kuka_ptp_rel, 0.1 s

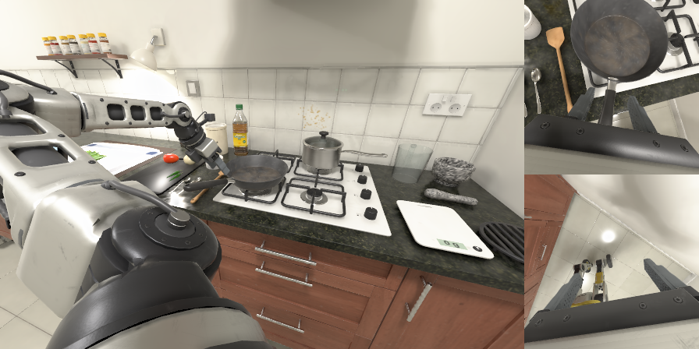R joints 151 55 -128 99 -57 101 -145, 389 -308 285, 0 0 -100, 0 -100 0, 110. L joints 59 133 -74 98 -61 49 -18, 220 664 152, 49 18 -85, 34 -94 0, 59. Torso joints 431. Camera 81 82 424, 40 79 -46, 89 -45 0

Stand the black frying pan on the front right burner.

R: PTP_REL {A1 -0.02, A2 -0.05, A3 0.01, A4 -0.03, A5 0.02, A6 -0.01, A7 0.01}
L: PTP_REL {A1 -0.04, A2 -0.45, A3 -0.52, A4 -0.10, A5 -0.21, A6 -0.61, A7 0.06}
